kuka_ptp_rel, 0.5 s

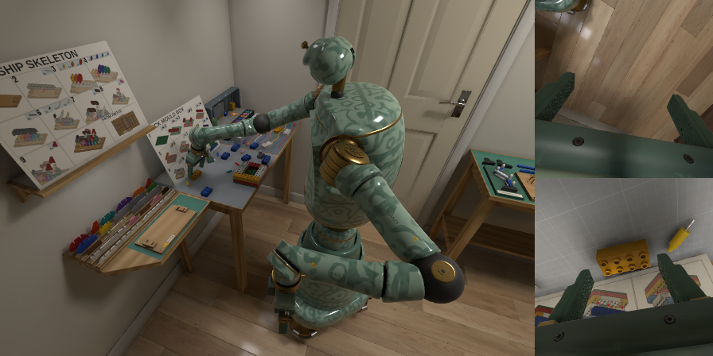R joints 69 12 -53 53 65 -98 82, 674 -175 45, 28 -11 -95, 36 93 0, 76. L joints -62 54 56 135 101 -102 45, 216 470 84, 0 0 -100, 0 100 0, 110. Torso joints 279. Base. Camera 227 824 792, 8 -79 -61, -100 -10 0

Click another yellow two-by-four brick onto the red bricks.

R: PTP_REL {A1 -0.16, A2 -1.78, A3 -0.77, A4 -5.92, A5 -2.61, A6 5.97, A7 -4.01}
